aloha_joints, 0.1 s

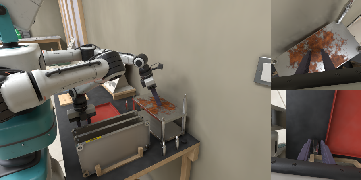R joints 94 -11 -120 106 86 -60 25, 248 74 41, 0 0 -100, 100 3 0, 34. L joints 90 6 -99 53 86 -64 26, 658 13 159, 32 -14 -94, -39 -92 0, 37. Torso joints 386. Base. Camera 192 -678 582, 39 84 -38, 89 -44 -5
[1.567, 0.100, -1.728, 0.926, 1.507, -1.121, 0.460, 0.29, 1.641, -0.195, -2.089, 1.845, 1.494, -1.043, 0.445, 0.26, 0.386, 0.000, 0.000, 0.000]

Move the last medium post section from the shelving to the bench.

[1.543, 0.084, -1.736, 0.893, 1.504, -1.105, 0.446, 0.29, 1.639, -0.188, -2.090, 1.838, 1.499, -1.041, 0.430, 0.26, 0.385, 0.000, 0.000, 0.000]
